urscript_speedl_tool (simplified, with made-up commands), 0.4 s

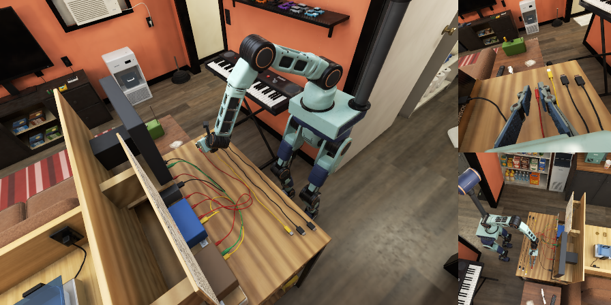R -238 809 798, -46 65 61, 79 -1 61, 21. Base. Camera 889, -8 74 66, 99 11 0

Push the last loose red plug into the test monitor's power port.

speedl(in_tool([-0.035, -0.007, 0.042, -0.07, 0.01, 0.05]), a=5)
rq_move(217)
set_base([0.000, 0.000, 0.000])
